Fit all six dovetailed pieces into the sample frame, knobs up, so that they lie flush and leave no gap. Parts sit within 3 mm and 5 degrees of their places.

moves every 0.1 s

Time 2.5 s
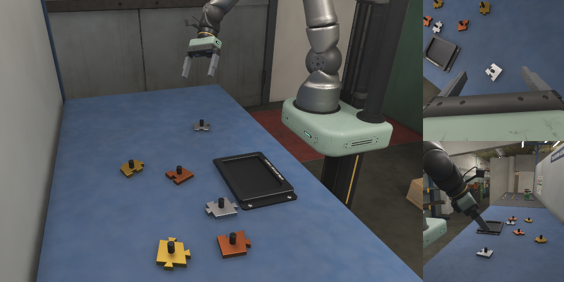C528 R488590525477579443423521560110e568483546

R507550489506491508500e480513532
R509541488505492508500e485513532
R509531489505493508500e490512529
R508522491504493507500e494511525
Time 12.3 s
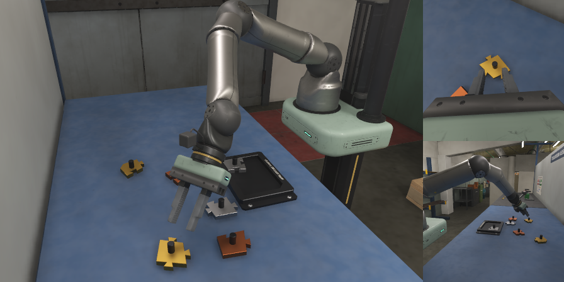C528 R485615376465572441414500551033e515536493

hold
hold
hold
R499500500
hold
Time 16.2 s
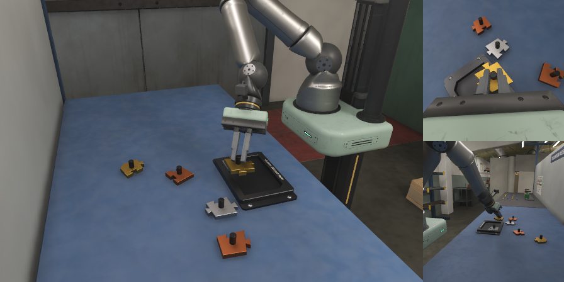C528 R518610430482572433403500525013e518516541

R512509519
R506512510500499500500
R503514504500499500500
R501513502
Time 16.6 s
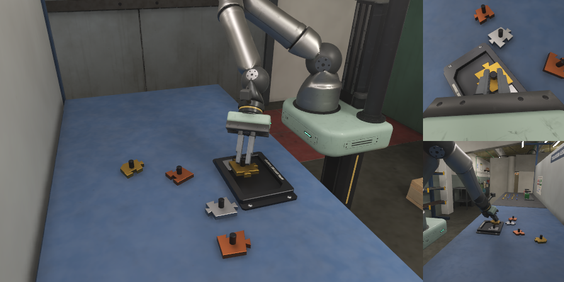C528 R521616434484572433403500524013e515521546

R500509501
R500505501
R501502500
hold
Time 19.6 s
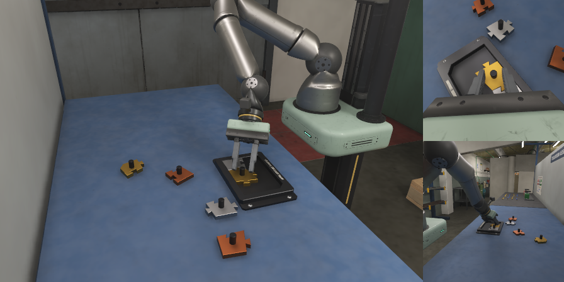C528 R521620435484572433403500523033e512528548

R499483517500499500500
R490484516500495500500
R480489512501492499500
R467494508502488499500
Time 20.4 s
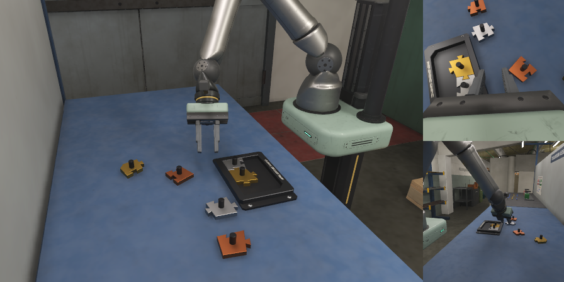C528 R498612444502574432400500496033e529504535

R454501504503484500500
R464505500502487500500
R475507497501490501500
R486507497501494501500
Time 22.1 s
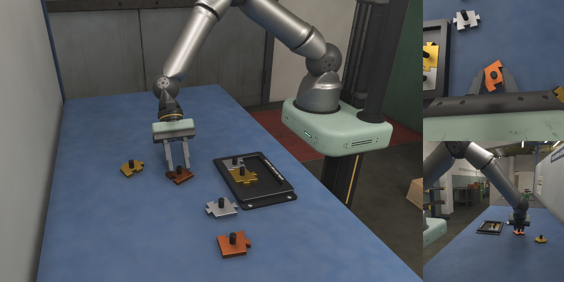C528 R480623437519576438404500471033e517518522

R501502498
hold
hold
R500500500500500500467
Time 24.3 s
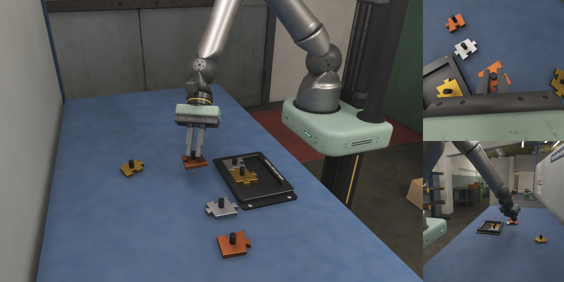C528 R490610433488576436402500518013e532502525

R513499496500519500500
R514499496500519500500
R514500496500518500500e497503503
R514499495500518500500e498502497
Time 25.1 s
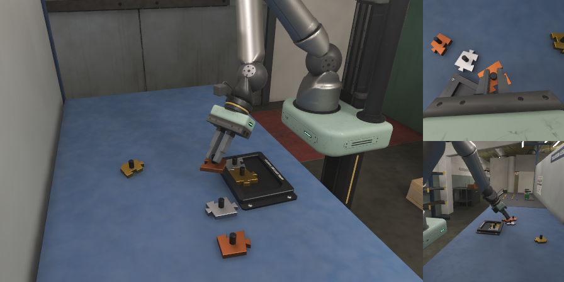C528 R502610429455576453427500569013e532502522

R514500496500519500500
R514499495500519500500
R514499495500518500500
R515500496500518500500
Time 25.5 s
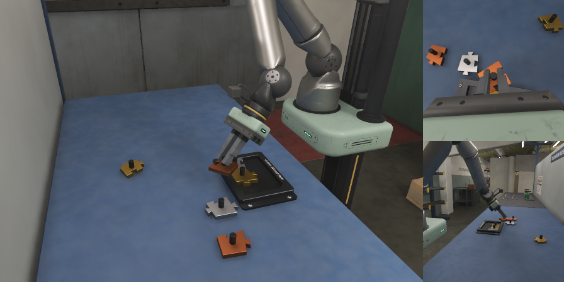C528 R508610427444576468450500587013e534503511

R515499496500519500500
R514499495500519500500
R514500495500518500500
R514500496500518500500
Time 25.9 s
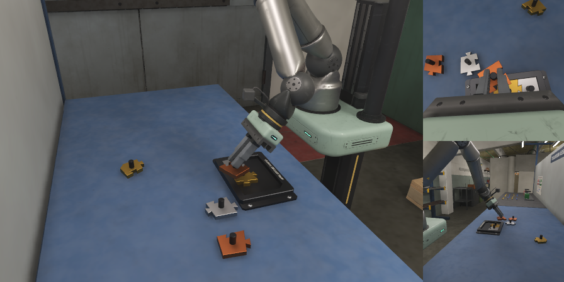C528 R514610425437576485477500597013e536505500

R515499496500519500500
R515499496500519500500e502512476
R514500496500518500500
R512502496500515500500
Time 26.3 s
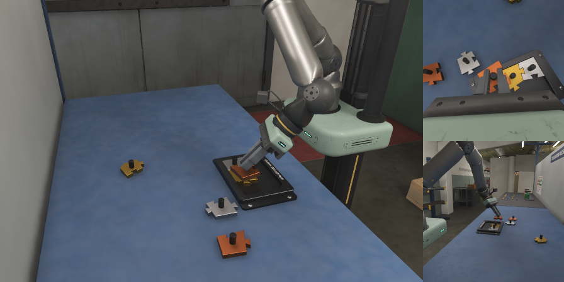C528 R520610424436577504505500600013e537509490

R510503497500512501500
R507508498500508501500
R503512499500504500500
R501513500
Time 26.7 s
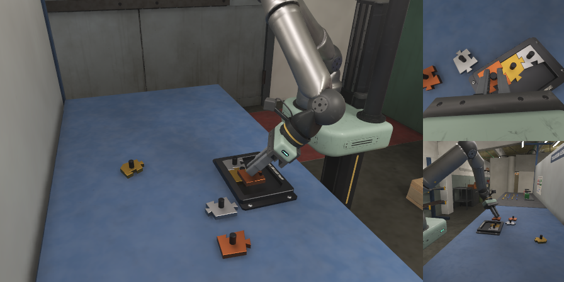C528 R524613423436576512518500598013e537514483

R500512500
R501510500
R500506500
hold
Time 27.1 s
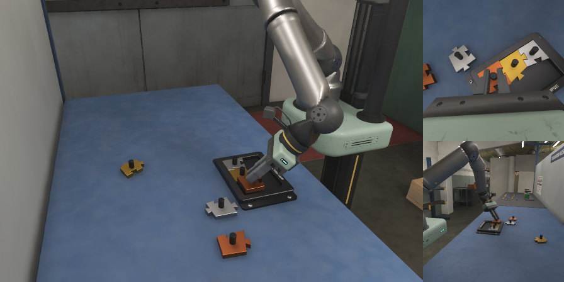C528 R524618423436576512519500598013e537516481

hold
hold
R500500500
R499500500
R499501500
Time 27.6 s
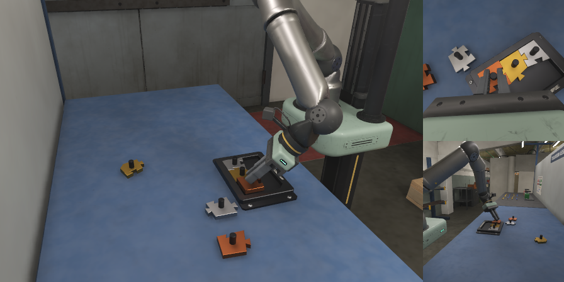C528 R523618423436576512518500598013e536516481

R500502500
R500504500
R500505500
R501505500
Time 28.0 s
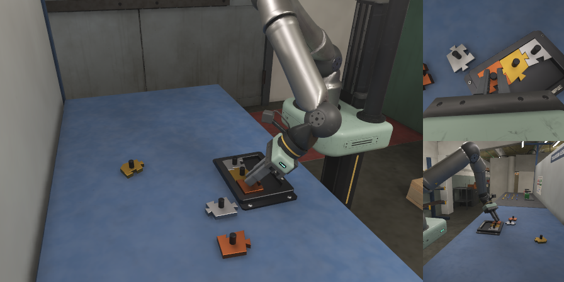C528 R523620423437576512519500598013e536517481

R500504500
R500503500
R500502500
R501501500
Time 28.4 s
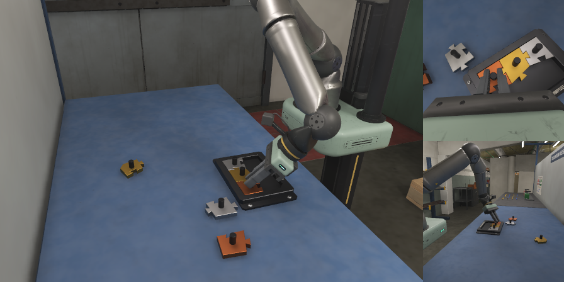C528 R523622423436576512519500598013e536518480

hold
hold
R500501500500501500520
hold
hold
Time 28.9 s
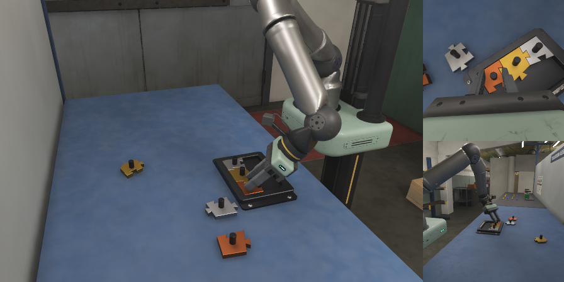C528 R523622423436576512519500598033e536519480

hold
R502498500
R505495499
R509489498500499500500e502496502
R512483496
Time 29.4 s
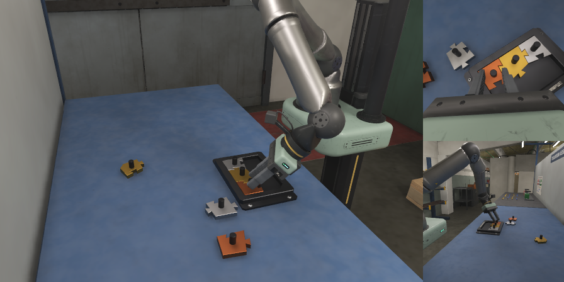C528 R525620422436576512519500598033e537517480

R508481491500498500500
R500485484500494500500
R487491478500491500500
R475496472500488500500
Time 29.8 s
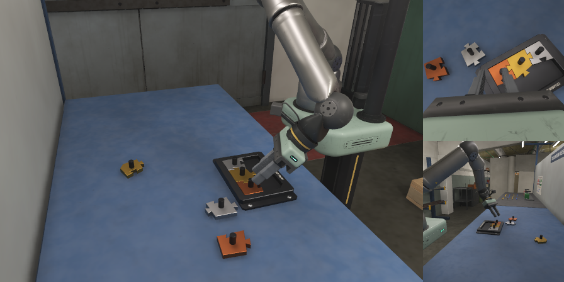C528 R525613416436576507511500599033e538515481

R471500472500488501500
R472504476500490501500
R479506483500492500500
R487505492
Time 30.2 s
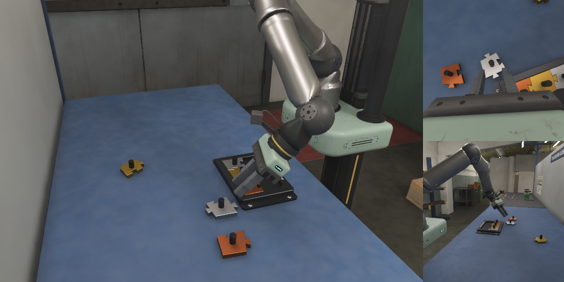C528 R514614405435576497495500600033e535519480

R494503498
hold
hold
hold
hold
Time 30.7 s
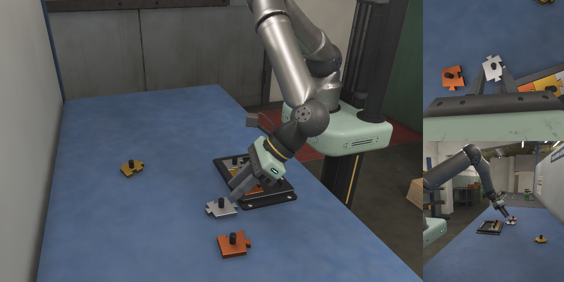C528 R512615405435576496495500600033e534520480

R497504499
R493508499
R490512499e493510499
R488513500e492512498
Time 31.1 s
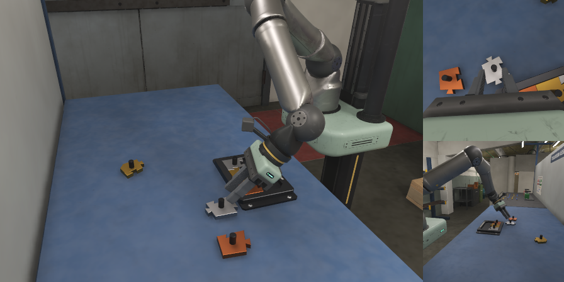C528 R510618404435576497495500600033e533523479

R488513500e493510499
R490511499
R493509500
R496505500
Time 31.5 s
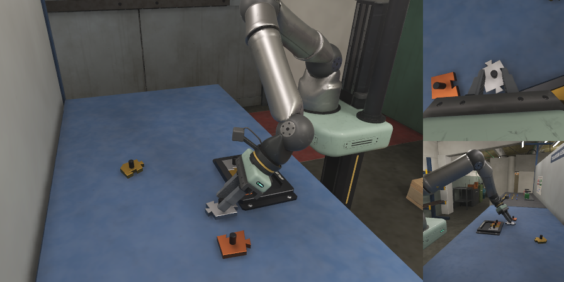C528 R505623404435576497495500600033e530526479

hold
hold
R500500500500499500467
hold
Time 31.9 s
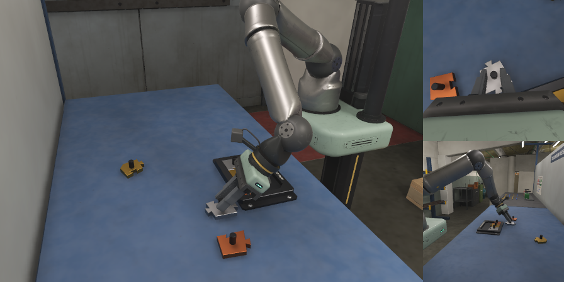C528 R505623404435576496494500600013e530526479

hold
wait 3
R500496500
R500490500
R500480500
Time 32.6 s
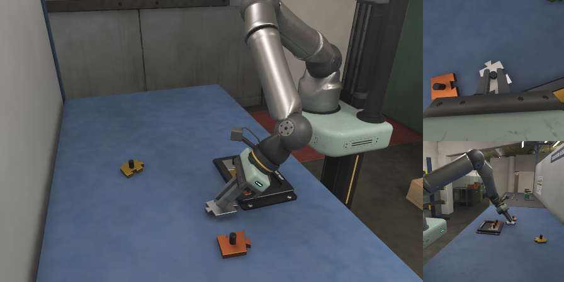C528 R505622404435576496494500600013e530525480

R501473501500499501500
R503473503500495501500
R505478506500492500500
R507486509500488500500
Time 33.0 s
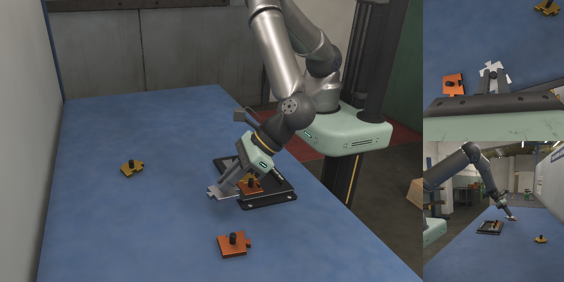C528 R506611406435576492487500599013e532517485

R510493511500484500500
R512497513500482500500e498485525
R512499514500482500500e498487525
R511500513500482500500
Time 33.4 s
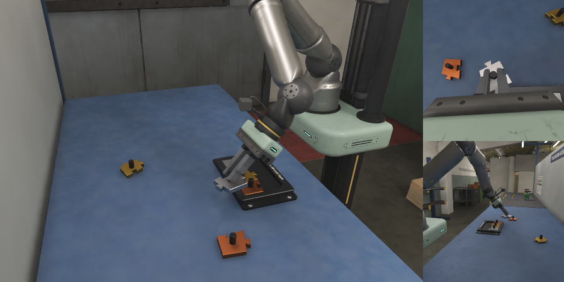C528 R511610411439575475462500592013e532510496

R512499513500481500500
R512499513500482500500
R511499514500482500500
R511499513500482500500
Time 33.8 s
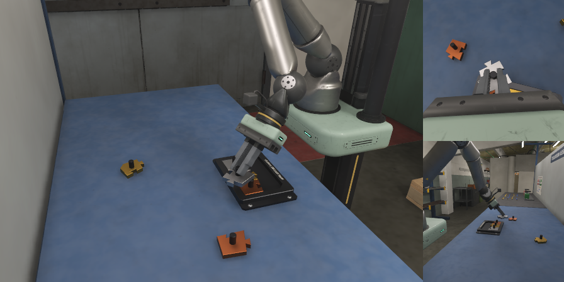C528 R516610417449575459437500578013e533504507

R512500514500481500500
R512500513500481500500
R512499513500482500500
R512499514500482500500
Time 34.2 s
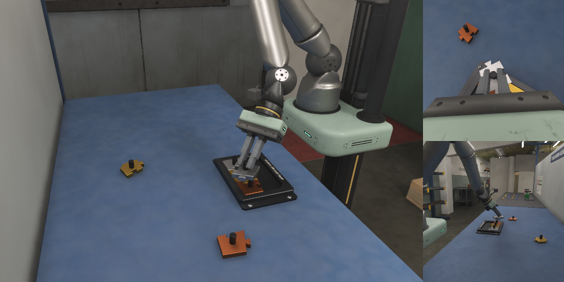C528 R521610423462575446418500557013e534501517

R512499514500482500500
R511499514500482500500
R512499513500481500500
R512500514500481500500
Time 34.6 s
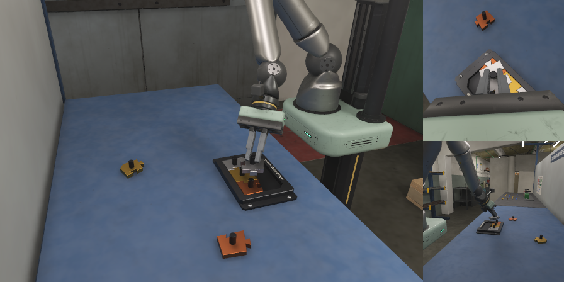C528 R526610428477576439406499535013e534500528

R512500514500482499500
R511499514500482499500
R511500514499483500500
R510502512499485500500
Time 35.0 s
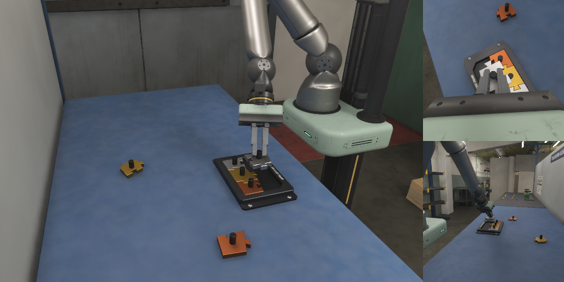C528 R532610435497576435400500505013e533501537

R508504509500488500500
R505507505500492500500
R502511503500496500500
R500513501
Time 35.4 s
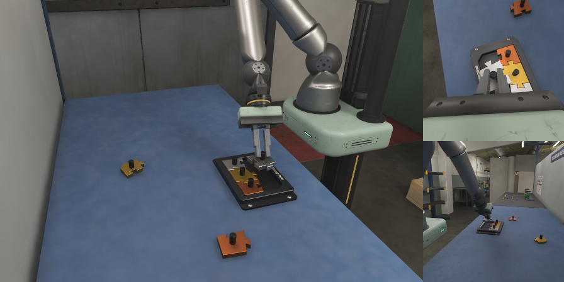C528 R534613438506575435400500491013e529504539

R500513500
R500509500
R500505501
R500502501
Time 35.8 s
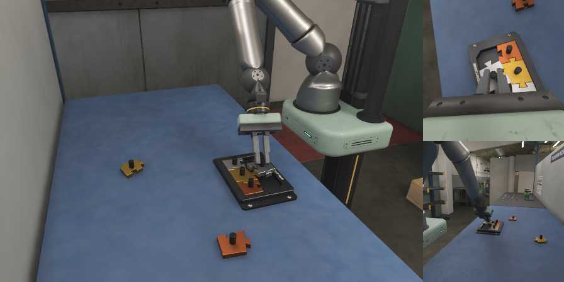C528 R534618438506576435400500491013e525508539

hold
hold
hold
R500500501500499500500
R500501502
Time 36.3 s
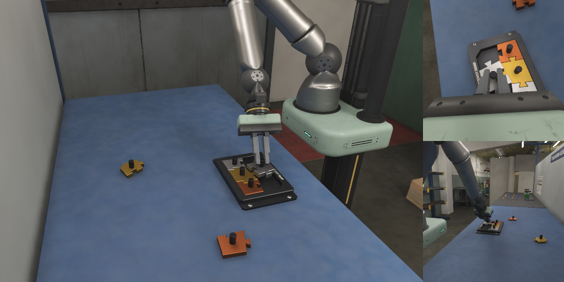C528 R534618438506576435400500490013e525508539

R500502502
R500503501
R500504500
R501505500
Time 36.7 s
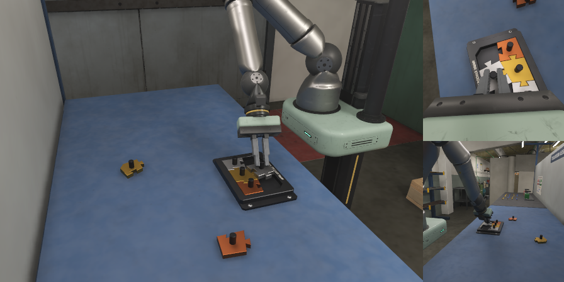C528 R534620438506576435400500491013e523510539

R501505500
R500505500
R500504500
R500502500
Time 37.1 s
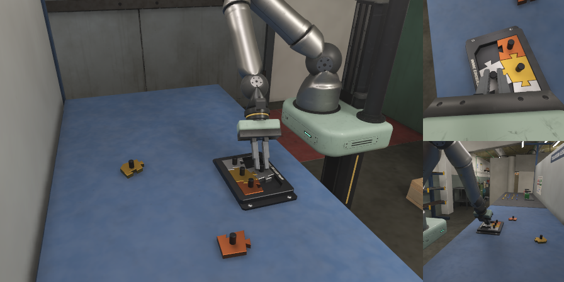C528 R534622438506576435400500490013e521512539

hold
hold
R500501500500500500520
hold
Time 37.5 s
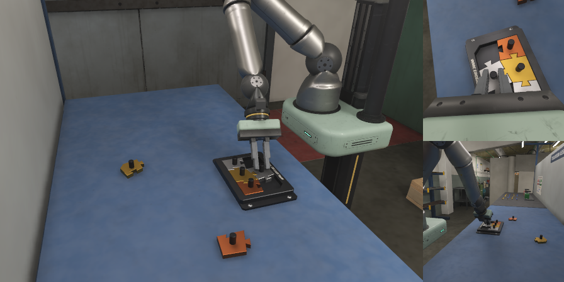C528 R534622438506576435400500490018e521512538

hold
hold
R500498502
R500495505
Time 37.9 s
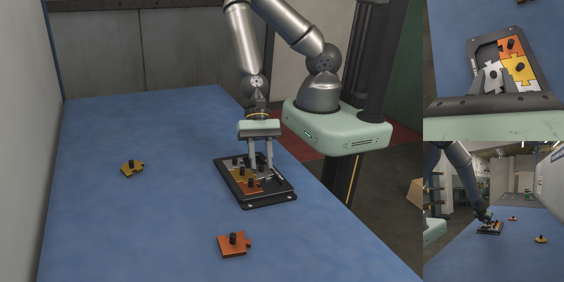C528 R534622439506576435400500490033e521512539

R499489509
R498483512
R495482508499498500500
R492486496499495500500
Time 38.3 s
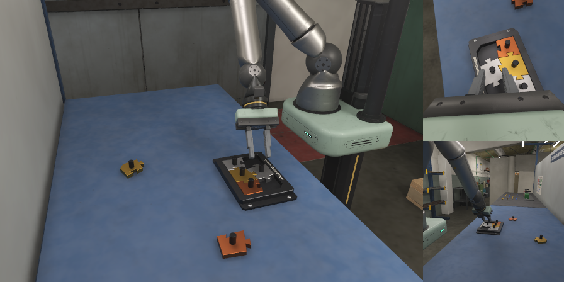C528 R533616443507575435401500489033e527506544

R487492479500492499500
R483496465500490500500
R481498457499488500500
R480498454499487500500
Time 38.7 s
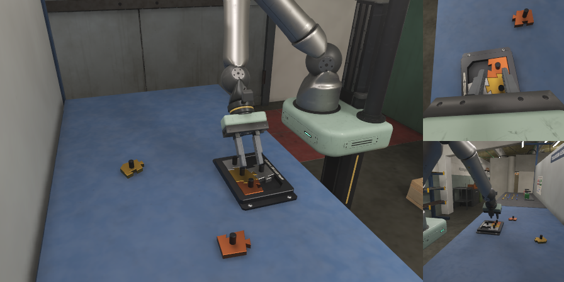C528 R526613429517575436403500475033e526506531

R479498453499487500500
R479498453499487500500
R478498453499487500500
R479498453500488500500
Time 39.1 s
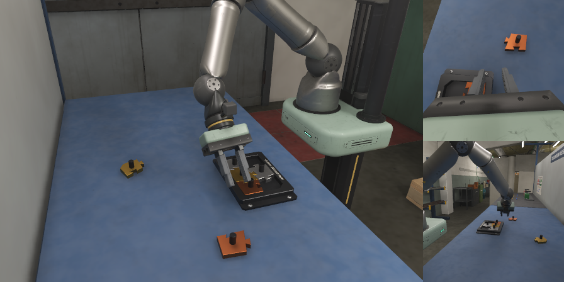C528 R516612406532574441412500453033e522514512

R480499454500488500500e489532461
R481501453499488500500e489537461
R484503457499490500500
R491506464499492500500
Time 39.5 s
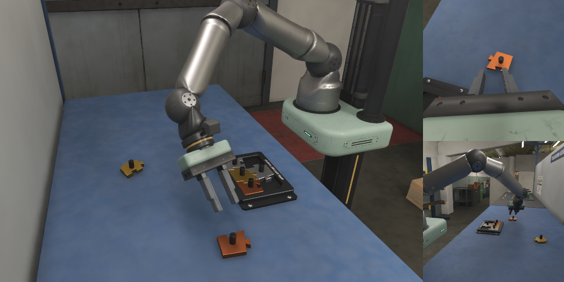C528 R509613386542574447421501439033e518529494

R495507475499495500500
R498505486
R500502494499499500500
R500501498
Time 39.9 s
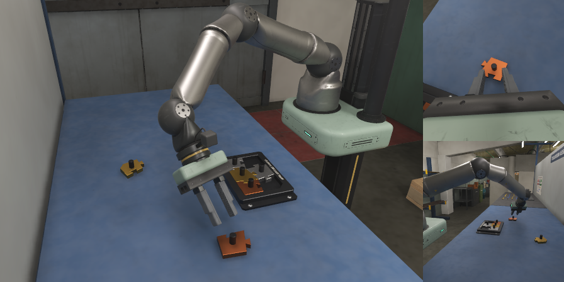C528 R508615381544573448424500435033e518537486

hold
hold
hold
hold
R502503498
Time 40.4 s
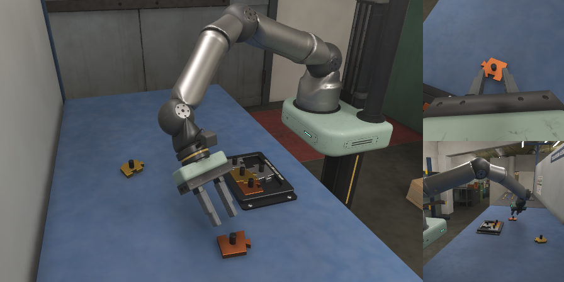C528 R508615381544573448424500435033e518537486

R504507495
R506511492
R508513490
R508514491
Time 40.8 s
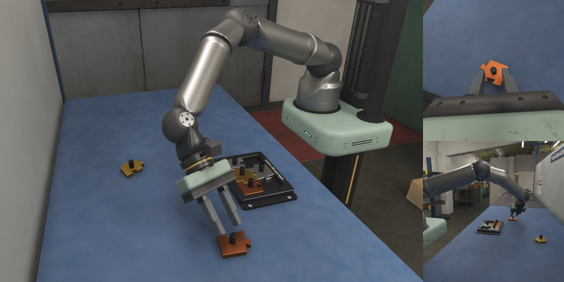C528 R511619377544573448424500435033e519540483

R506511492
R504507495
R503504497
hold
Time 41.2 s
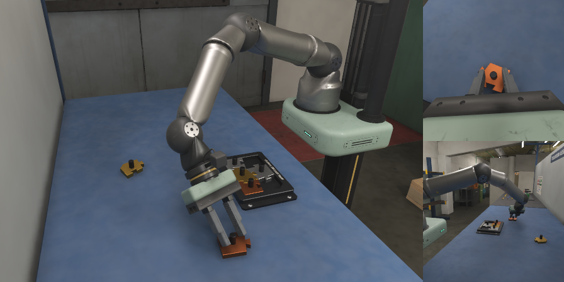C528 R513623375544573448424500435033e519542481

hold
R500500500500500501467
hold
R500500500500500500500
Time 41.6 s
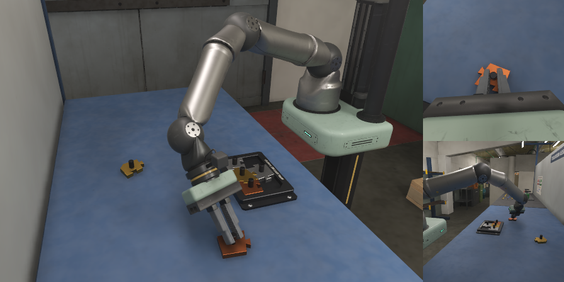C528 R513623375544573448424500436013e519542481

hold
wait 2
R500496500
R500490500
R500480500500501500500
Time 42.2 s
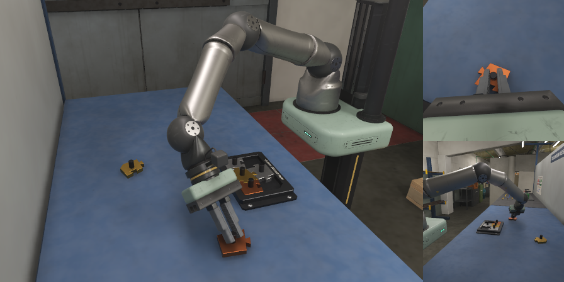C528 R513622375544573448424500436013e520541481

R500474501500502500500
R501473504500505500500
R501477508500508500500
R502485511500512500500
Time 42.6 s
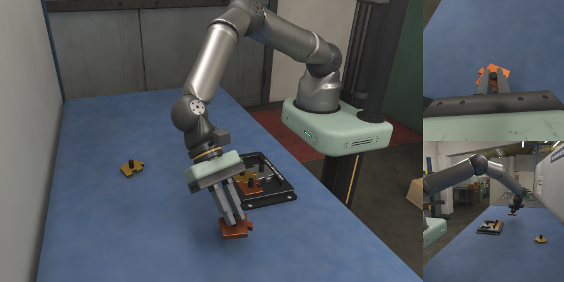C528 R513611377539574445419500442013e522531485

R503493513500515499500
R503498516500518499500
R502499517500518500500
R503499516500518500500
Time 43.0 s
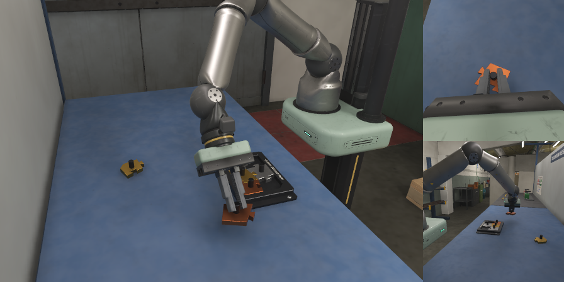C528 R514610383524573437407500464013e525520493

R503499516500518500500
R503499517500518500500
R503499516500518500500
R503499516500519500500
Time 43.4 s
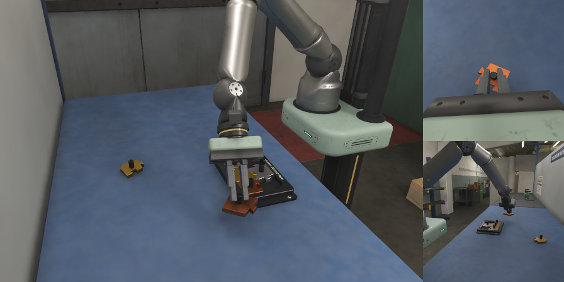C528 R516610390506573432400500492013e530511499

R503499517500519500500
R503499517500518500500
R503499516500518500500
R503499516500519500500e521485497
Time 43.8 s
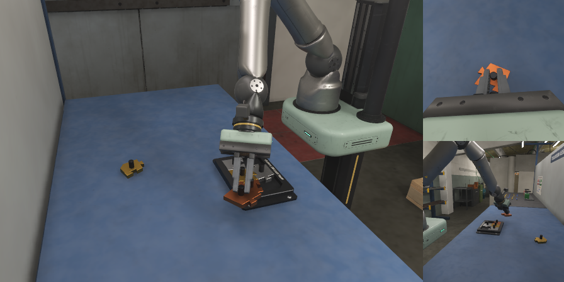C528 R517610397486573433402500521013e536504501

R503499516500519500500
R504499516500518500500
R503499517500518500500
R503499517500518500500
